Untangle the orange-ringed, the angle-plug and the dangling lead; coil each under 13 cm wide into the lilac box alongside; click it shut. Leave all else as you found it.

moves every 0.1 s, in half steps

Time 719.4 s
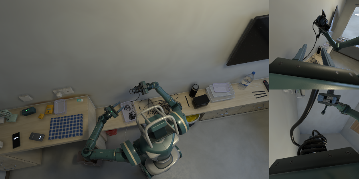C560 R470835440410474464527534410009e569890421 L445862421576500565565500424050e387846313

R500554500e501548496 L500554500e502550500
R500554500e501548494 L500554500e502550500
R500546500e500544498 L500546500e500544500
R500542500e500542500 L500542500e500542500
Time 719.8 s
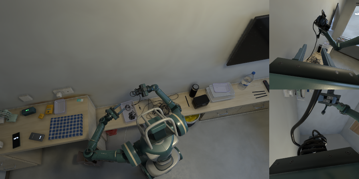C560 R470846440410474464527534410009e569899420 L445873421576500565565500424050e387856313

R500540500e500540502 L500540500e500540500
R500540500e500540500 L500540500e500540500
R500540500e500540500 L500540500e500540500
R500540500e500540500 L500540500e500540500
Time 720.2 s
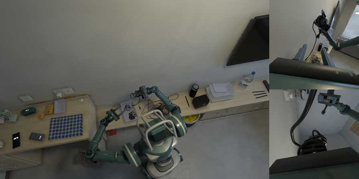C560 R470854440410474464527534410009e569908420 L445881421576500565565500424050e387865313

R500538500e500540502 L500538500e500538500
R500542500e500542500 L500540500e500542500
R500542500e500542500 L500540500e500542500
R500544500e500542500 L500544500e500542500
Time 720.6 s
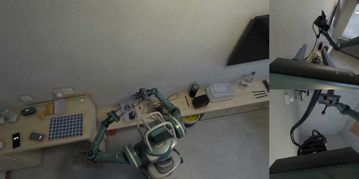C560 R470863440410474464527534410009e569917420 L445890421576500565565500424050e387873313

R500540500e500542502 L500542500e500542500
R500542500e500544502 L500544500e500544500
R500544500e500544500 L500544500e500544500
R500544500e500544500 L500544500e500544500
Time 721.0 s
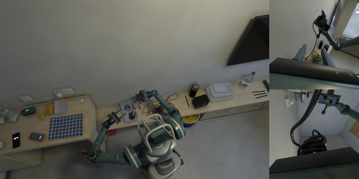C560 R470872440410474464527534410009e569926420 L445899421576500565565500424050e387882313

R500544500e500544500 L500542500e500544500
R500542500e500542502 L500542500e500544500
R500544498e500544500 L500544500e500544500
R500542500e500542500 L500544500e500544500
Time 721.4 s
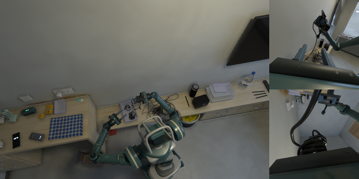C560 R470881440410474464527534410009e569935420 L445908421576500565565500424050e387892313

R500540500e500540500 L500540500e500542500
R500538500e500538502 L500538500e500538500
R500534500e499538504 L500534500e498536500
R500522500e499530506 L500524500e498530500
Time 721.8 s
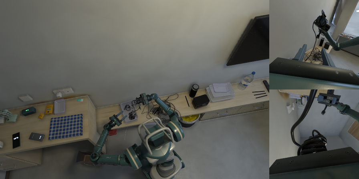C560 R470889440410474464527534410009e569944420 L445916421576500565565500424050e387900313

R500512500e499516504 L500512500e500516498
Re500504502
hold
hold
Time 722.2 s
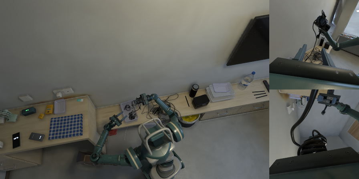C560 R470890440410474464527534410009e569946421 L445917421576500565565500424050e387902313

hold
hold
R507472498 L495518505507510489485
R515446496 L489536510513520480500
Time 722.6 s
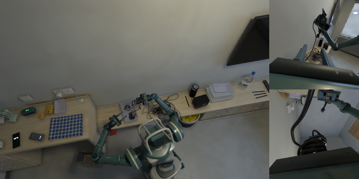C560 R471886439410474464527534410009e569945422 L444919422578494562562499421042e388904315

R520432495 L485546513516524475500
R522432495 L490542514519524474500
R522434495 L513530522516522475500
R521432497 L540520532512524474500
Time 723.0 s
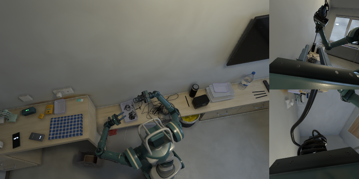C560 R475872438410475464527534410009e571938427 L445926426585473546547500412035e393916327

R521432497 L566506543512524474500
R521434497 L582498551510524474500
R522432495 L594494554510526474500
R522432495 L587494550510524476500
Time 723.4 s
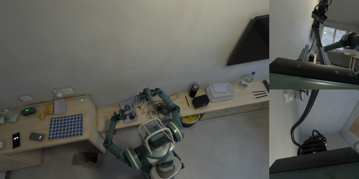C560 R480858437410474464527534410009e572930433 L462926436585454526530500404035e407926348

R520432495 L556498532506514485500
R519438496 L521500513
R511460497 L500500502
R504484499
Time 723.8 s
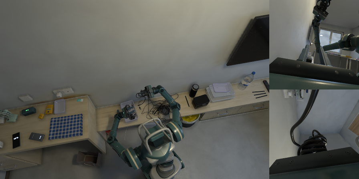C560 R483847436410474464527534410009e572922437 L466926439584450522526500403035e415928356

hold
hold
hold
L525492508
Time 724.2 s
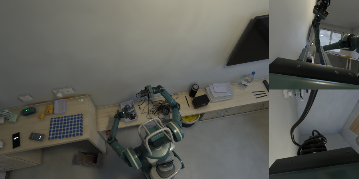C560 R483847437410474464527534410009e572922437 L467926439584450523526500403035e415928356

L550482516
L561476519
L551480519500500500500
L544480515e512490517
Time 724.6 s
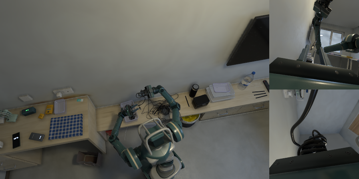C560 R483847437410474464527534410009e572922437 L478921443584450522526500403035e419928359

L533482510
L519488505
hold
L500500500
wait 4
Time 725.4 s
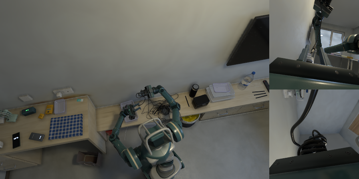C560 R483847437410474464527534410009e572922437 L482919444584450523526500403035e420926361

L500502498
hold
hold
hold
L503498503500500500490
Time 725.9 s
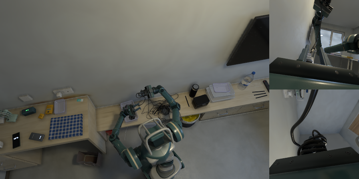C560 R483847437410474464527534410009e572922437 L482920443584450523526500403035e419927361

L507496504500500500465
L507496504
hold
hold
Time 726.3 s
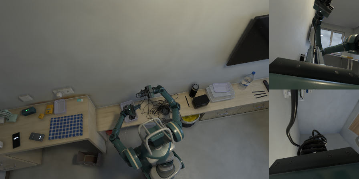C560 R483847437410474464527534410009e572922437 L483919444584450523526500403007e420926361

hold
hold
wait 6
R494512501501500496500 L502508499499496506500
R485524501503500495500 L503518497495492511500
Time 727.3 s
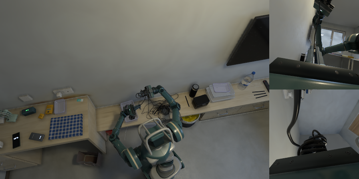C560 R482849437410476464527534410009e572922437 L483920444585452524528500404006e420926361

R477540503504502491500 L503530497491488519500
R468552505505502487500 L507540496490484524500
R466558504506502485500 L508542494489482528500
R466556504508502485500 L508542494490480526500
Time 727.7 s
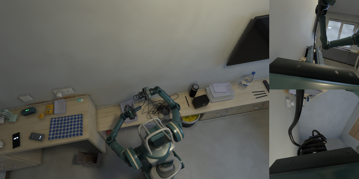C560 R476859438408485464529535411009e572924436 L484928443587469538539499408006e413926355

R472546504507502487500 L505534495492484523500
R481532502504500491500 L505524497494490515500
R492516500501500494500 L500512498
L500504500499498504500
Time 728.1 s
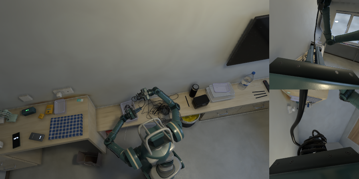C560 R472865438407492464531535412009e572924436 L485932442587479544545499411006e409925351

R500500500
hold
hold
R500496500
R500490500
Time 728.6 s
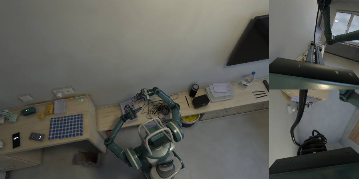C560 R472865438407492464531535412009e572924436 L485932442587479544545500411006e409924351

R501488502
R501488502
R502488500
R500486498
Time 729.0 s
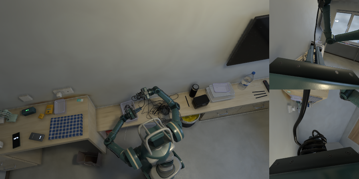C560 R473862438407492464531535412009e571922437 L485932442587479544545500411006e409924351

R500488500
R500488500
R500488500
R502488500
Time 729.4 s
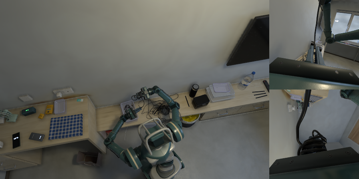C560 R473860438407492464531535412009e570921438 L485932442587479544545500411006e409924351

R502488500
R502488500
R500488500
R500488502
